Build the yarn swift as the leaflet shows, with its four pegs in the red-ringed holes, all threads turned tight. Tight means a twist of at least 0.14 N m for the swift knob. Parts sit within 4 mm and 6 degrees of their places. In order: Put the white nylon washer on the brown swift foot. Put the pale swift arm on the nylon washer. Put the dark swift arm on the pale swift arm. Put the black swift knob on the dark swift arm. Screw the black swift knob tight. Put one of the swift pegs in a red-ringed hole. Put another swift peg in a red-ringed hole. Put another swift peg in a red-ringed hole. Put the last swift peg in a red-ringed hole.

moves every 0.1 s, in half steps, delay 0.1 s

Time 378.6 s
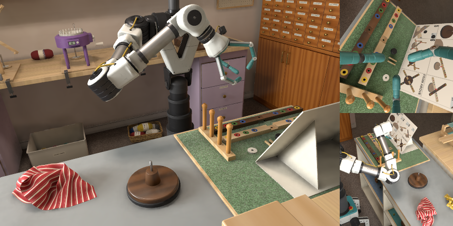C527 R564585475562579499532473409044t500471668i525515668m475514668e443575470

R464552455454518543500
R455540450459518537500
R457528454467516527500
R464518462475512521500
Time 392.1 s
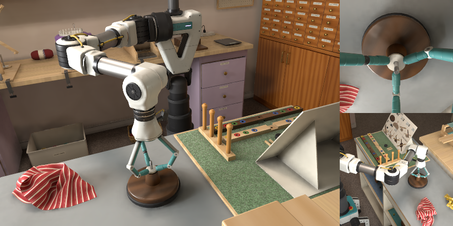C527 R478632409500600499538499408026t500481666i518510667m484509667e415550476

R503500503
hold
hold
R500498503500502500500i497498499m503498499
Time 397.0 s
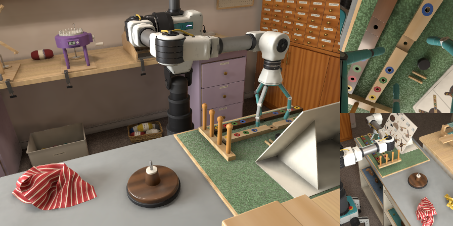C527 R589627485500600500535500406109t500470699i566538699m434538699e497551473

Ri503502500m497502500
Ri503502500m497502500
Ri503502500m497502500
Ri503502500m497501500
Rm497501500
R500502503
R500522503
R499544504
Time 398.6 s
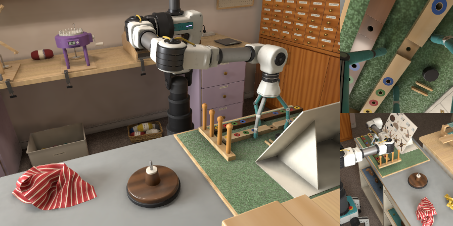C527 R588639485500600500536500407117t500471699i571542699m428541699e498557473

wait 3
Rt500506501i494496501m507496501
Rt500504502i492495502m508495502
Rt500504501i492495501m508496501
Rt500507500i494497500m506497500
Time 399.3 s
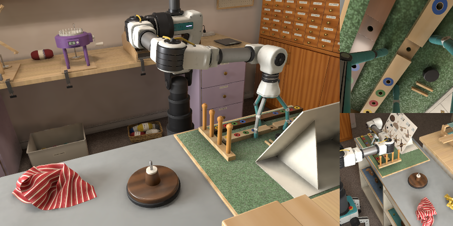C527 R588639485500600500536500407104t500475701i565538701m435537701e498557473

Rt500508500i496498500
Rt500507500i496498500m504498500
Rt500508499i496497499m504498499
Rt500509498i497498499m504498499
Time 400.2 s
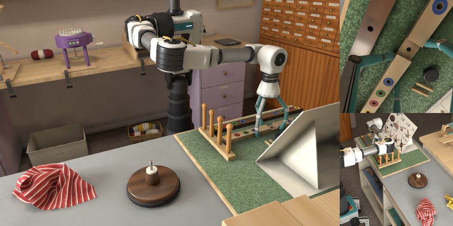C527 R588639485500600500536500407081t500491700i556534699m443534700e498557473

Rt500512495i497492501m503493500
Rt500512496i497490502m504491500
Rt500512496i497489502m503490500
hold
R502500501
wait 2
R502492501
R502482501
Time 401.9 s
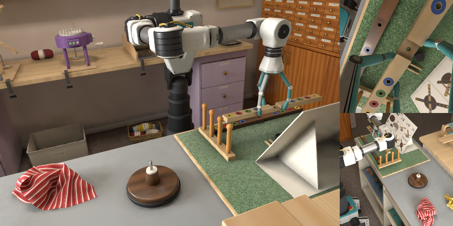C527 R587610484500600500536500407080t500491701i556532701m444533700e495540472

R396420440e398462473
R380444429
R371460424
R368472425
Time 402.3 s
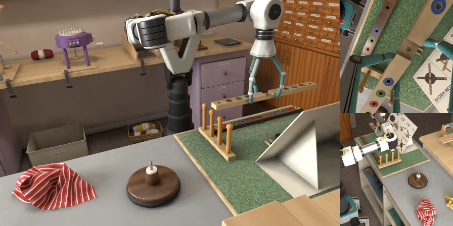C527 R572597475500600500536500407080t500491701i556532701m444533700e477535468

R366478423499504502500
R366484423499510502500
R366486423499522502500e372504501
R366490423502532501500e377502507
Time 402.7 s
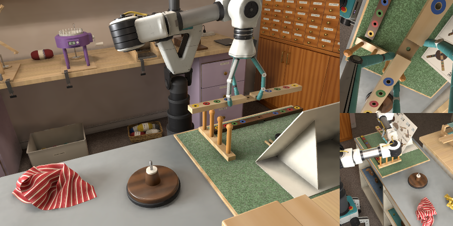C527 R550594462501600499533499406080t500491701i556532701m444533700e457535466

R365490422502544501500e379500514
R365492422499552502500
R365494422499556502500
R366498423499558502500
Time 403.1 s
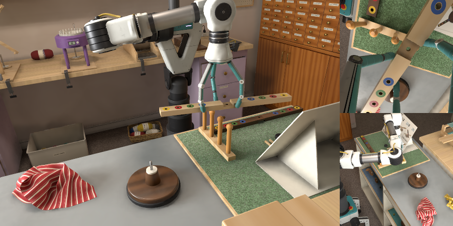C527 R531593450500600500514500401080t500491701i556532701m444533700e442535468

R366502420500558500500
R366504420500560500500
R366510423499560502500e412510534
R366514423499558502500
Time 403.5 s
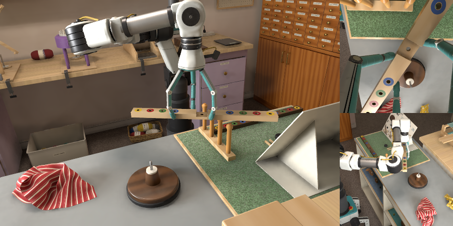C527 R510594437500600500482500402080t500491701i556532701m444533700e426537472

R368524425499558502500
R372534426497554500500
R384550436497546500500
R402564445497536500500
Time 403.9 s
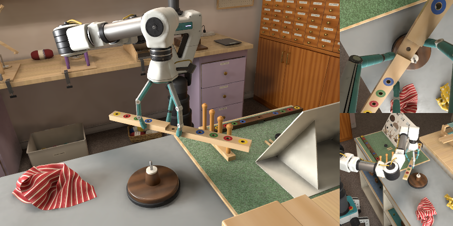C527 R489598424500600500452500412080t500491701i556532701m444533700e415540477

R432568462499522502500
R458566478499512502500e481524510
R482550490
R491532498
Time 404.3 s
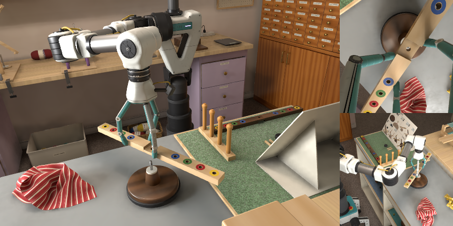C527 R475610416500600500438500421080t500491701i556532701m444533700e409545480

R499514502
hold
R503500503
hold
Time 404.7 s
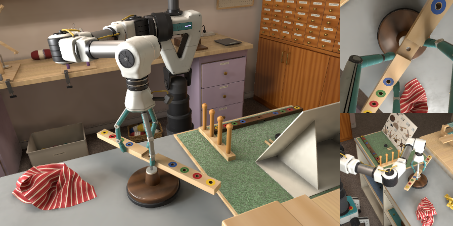C527 R475613416500600500438499422080t500491701i556532701m444533700e408546480

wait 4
R502494504
hold
hold
R502496504
R501500506
R501502506
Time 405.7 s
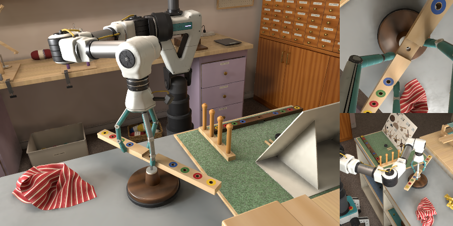C527 R475613416500600499438499422080t500491701i556532701m444533700e408546480

R501504506
R502506504
R500508503
R500510503
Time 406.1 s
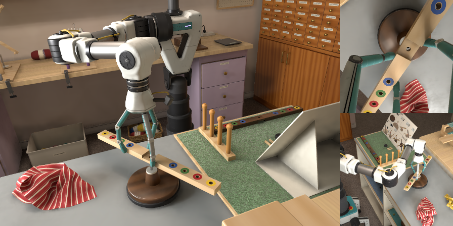C527 R475614416500600499438499422080t500491701i556532701m444533700e408546480

R500510503
R500510503
R502510504
R502508504
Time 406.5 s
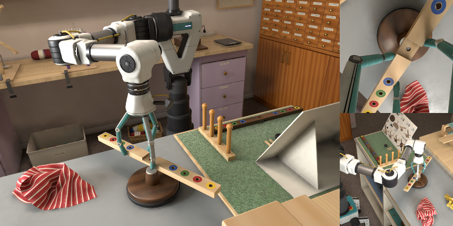C527 R475616416500600499438499422080t500491701i556532701m444533700e408547480

R502506504
hold
R502502501
hold
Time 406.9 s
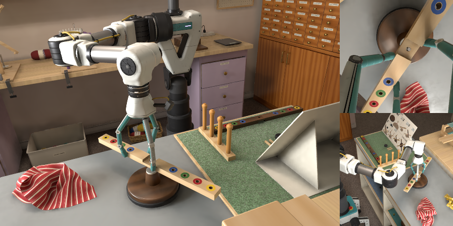C527 R475618416500600499438499422080t500491701i556532701m444533700e408548480

R500500503
R500504503
R500506503
R500496503
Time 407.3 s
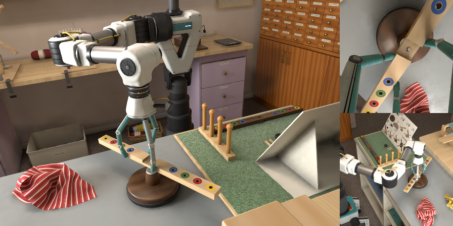C527 R475619416500600499438499422080t500491701i556532701m444533700e408548480

hold
hold
R502492504
hold
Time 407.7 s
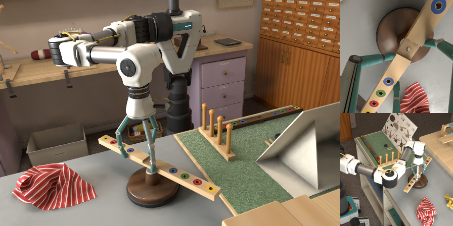C527 R475619416500600499438499422080t500491701i556532701m444533700e408548480

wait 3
R502496501498500499500
hold
R502498501
hold
R502500504
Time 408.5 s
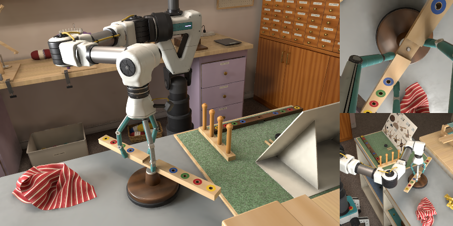C527 R475619416500600499438499422080t500491701i556532701m444533700e408548480

R502504504
R500506503
R500508503
R500508503
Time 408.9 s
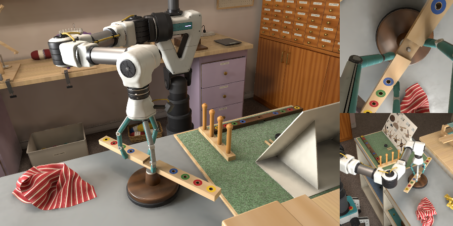C527 R475620416500600499438499422080t500491701i556532701m444533700e408549480

R500508503
R502508504
R503508503
R503508503
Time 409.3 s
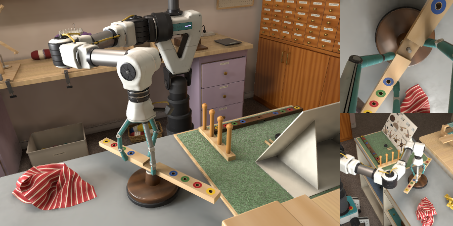C527 R475622416500600499438499422080t500491701i556532701m444533700e408550480

hold
hold
R500498503
hold
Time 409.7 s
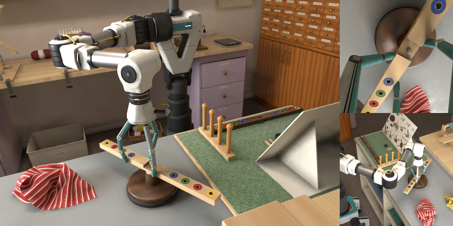C527 R475623416500600499438499422080t500491701i556532701m444533700e408550480

hold
Rt500496499i507504500m493504500
Ri509505499m491505499
Ri511506498m489506498
Rt500496499i509505499m492505499
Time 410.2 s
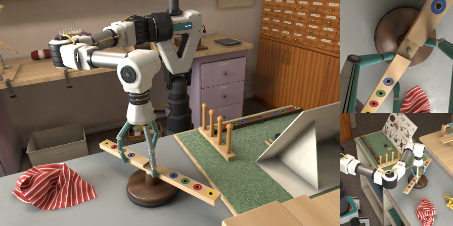C527 R475623416500600499438499422093t500487700i563536701m437537699e408550480

Rt500495499m496502500
Rt500494499i504503500m499501501
Rt500493500i502502500m499501501
Rt500492501m498501501
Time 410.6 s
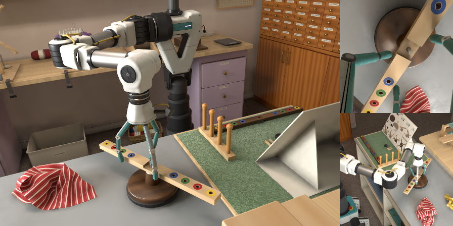C527 R475623416500600499438499422107t500481699i571541700m431540699e408550480

Rt500491501m497501501
hold
Rm499500500
hold
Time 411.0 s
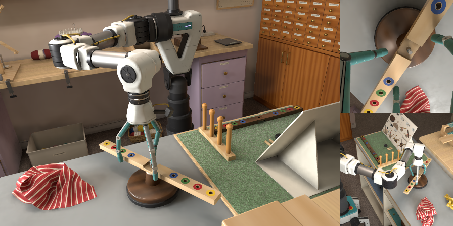C527 R475623416500600499438499422116t500472700i572542700m428541700e408550480

hold
R502472504
R503444505498500499500
R518412520487498497500
R535396536473496496500
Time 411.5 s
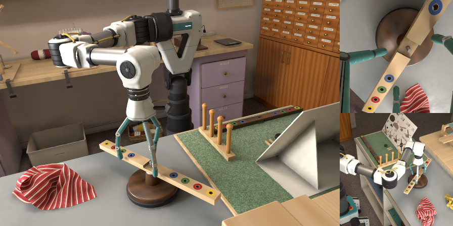C527 R475617417501600497438499422117t500471700i572542700m428541700e407548481

R552404556457494496500
R566424570447490492500e451488537
R582446583444484490500e456496534
R596458595446476489500
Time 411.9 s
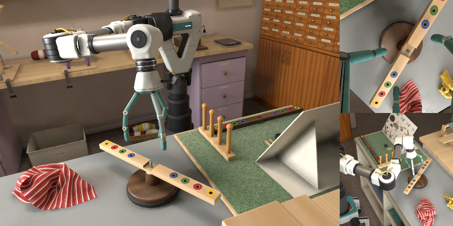C527 R485604424505596472441480422117t500471700i572542700m428541700e400545486

R611466602465470492500
R621470605487464497500
R628476606503462503500e564482454
R631482605513460506500e580476447
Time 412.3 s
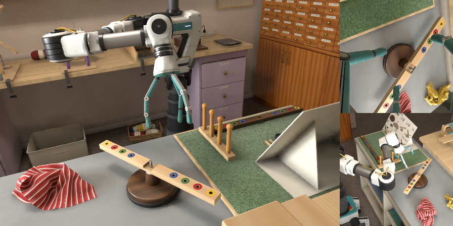C527 R503598439514591460455470416117t500471700i572542700m428541700e405545482

R631486605515460507500e594472446
R631490605513460506500
R630494607511460506500
R630498607509458505500
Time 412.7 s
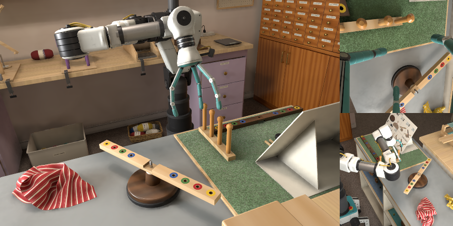C527 R524597456518594470476475406117t500471700i572542700m428541700e421541473

R628502608506458502500e614488462
R628506608503460500500
R628510608498460499500
R628514608497460495500
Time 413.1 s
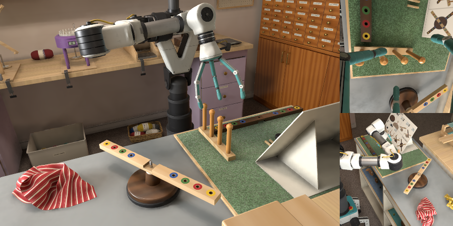C527 R545598473522595476498476403117t500471700i572542700m428541700e441539467

R627524607497460495500
R625532606497460497500
R623544599507462511500e645512500
R619554591517466527500
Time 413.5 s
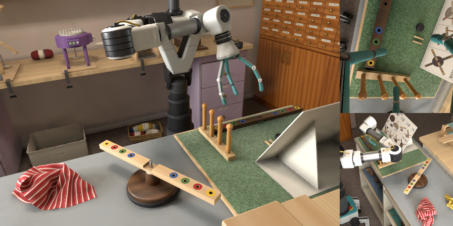C527 R563602488527594480516475405117t500471700i572542700m428541700e457541465

R608568579525474539500
R591580565527482543500
R566586546522488536500
R541586529514494527500
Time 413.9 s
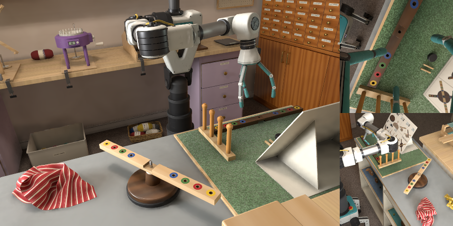C527 R578614501509599495533492406117t500471700i572542700m428541700e484543468

R520570517509496515500
R508554509
R503530505
hold
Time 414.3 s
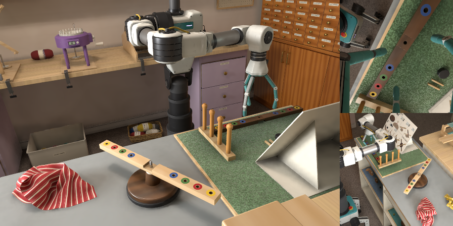C527 R581625504500600500535500406117t500471700i572542700m428541700e495549472

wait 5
R502500501
R500500500
hold
hold
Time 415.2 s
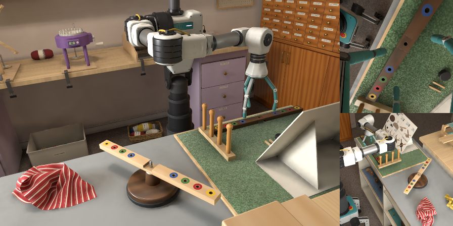C527 R581626503501600500535500406117t500471700i572542700m428541700e495550472

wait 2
R502524504
R501546506
R501562506
R502558504e502528501
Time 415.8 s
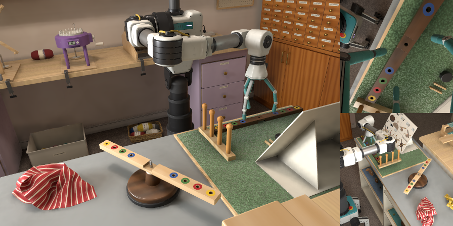C527 R581629504500600500535500406117t500471700i572542700m428541700e495552472

R500548503
R502534501
R500522503
hold
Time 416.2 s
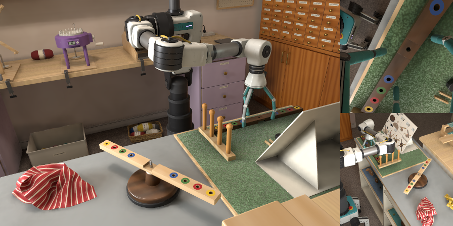C527 R581638504500600500535500406117t500471700i572542700m428541700e495556472

hold
hold
hold
Rt500504501i494496501m507496501
hold
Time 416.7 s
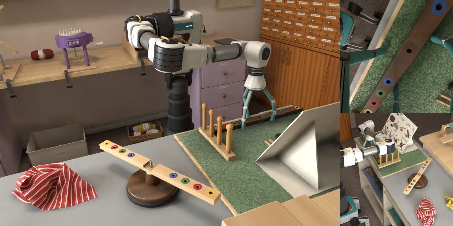C527 R581639504501600500535500406117t500471700i572542700m428541700e495557472

Rt500505501i494496501m507496501
Rt500506500i495497500m505497500
Rt500507500m504498500
Rt500507500i496498500m504498500
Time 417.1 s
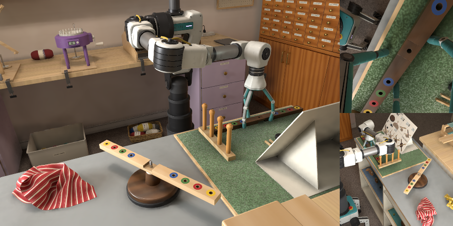C527 R581639504501600500535500406101t500477701i565537701m436537701e495557472

Rt500508499i496498499m504498499
Rt500508499
Rt500508498i497498499m503498499
Rt500508499i497498500m504497500
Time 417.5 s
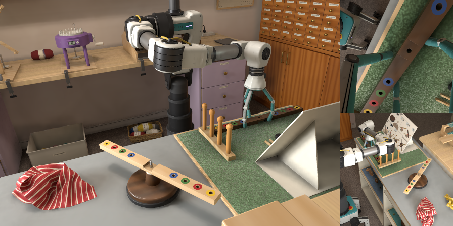C527 R581639504501600500535500406086t500489700i559535700m441534700e495557472

Rt500508499i496497500m505496500
Ri495496500m506495500
Rt500510497i495495500m506494500
Rt500512496i495493500m506492500
R502498501i495492500m505491501
R502490501i495491500m505490501
R502480501
R502454501
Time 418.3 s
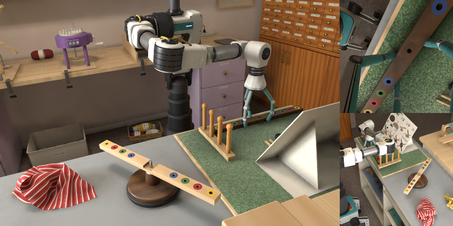C527 R581639504500600500535500407080t500491700i556534699m444533700e495556472

R500424503
R502386504
R500358503
R496342499e494414501
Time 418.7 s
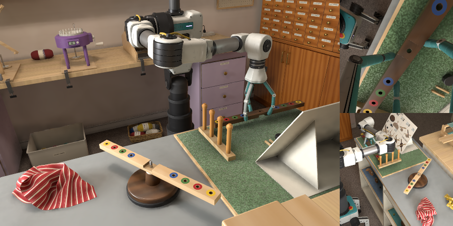C527 R581626504501600500535500406080t500491700i556534699m444533700e495548472

R483342489e478414498
R452368463499498502500e449428489
R421402435500494500500e411452479
R395436411502490501500
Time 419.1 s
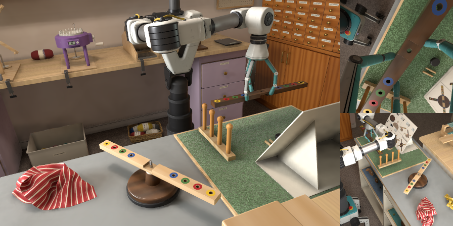C527 R577604500501600499536499407080t500491700i556534699m444533700e488536470

R382456398502488501500
R378472394502484501500
R376482393499482502500
R376488393499480502500
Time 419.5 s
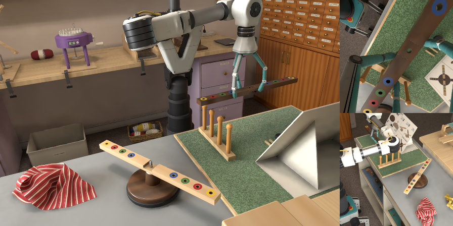C527 R559597484501600500542500409080t500491700i556534699m444533700e466536466

R376492393499478502500
R376494393500478503500
R376496393500478503500e380516513
R376500393499478502500e387514518
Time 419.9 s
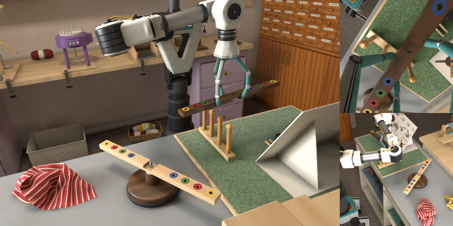C527 R542596468501600500552500414080t500491700i556534699m444533700e451538466

R376500393500480500500e390512523
R375502391500480500500
R375502391500480500500
R373506393499478502500
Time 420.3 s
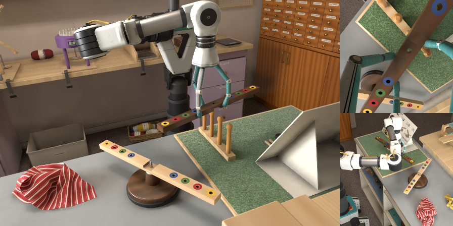C527 R519596448501600501562500422080t500491700i556534699m444533700e430541470

R375508394499478502500
R376510393499478502500e437512526
R376514393499480502500e447510524
R376518393499480502500e459510518
